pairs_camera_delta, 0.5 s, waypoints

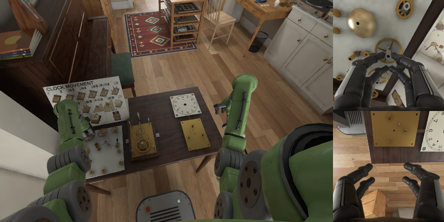R 303 39 767, 0 57 82, -22 -80 55, 69, tips 18 -43 147, 18 42 147, -18 42 147, -18 -42 146. L -463 131 876, 0 57 82, -55 -69 47, 10, tips 18 12 147, 18 -14 147, -18 -6 147, -18 9 147. Base. Camera 862, 0 -57 -82

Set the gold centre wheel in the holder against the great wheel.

R: position x=+0 y=+1 z=+0 rotation rx=+0.2 ry=+0.0 rz=+0.6 grip=+1 thumb thumb_x=+0 thumb_y=+0 thumb_z=+0 index index_x=+0 index_y=+0 index_z=+0 middle middle_x=+0 middle_y=+0 middle_z=+0 ring ring_x=+0 ring_y=+1 ring_z=+0 | L: position x=+0 y=-2 z=-3 rotation rx=-0.1 ry=+0.3 rz=+0.5 grip=-10 thumb thumb_x=+0 thumb_y=-16 thumb_z=-7 index index_x=+0 index_y=+22 index_z=-10 middle middle_x=+0 middle_y=+20 middle_z=-11 ring ring_x=+0 ring_y=-20 ring_z=-11 | base forward=+0 left=+0 turn_left=+0.0
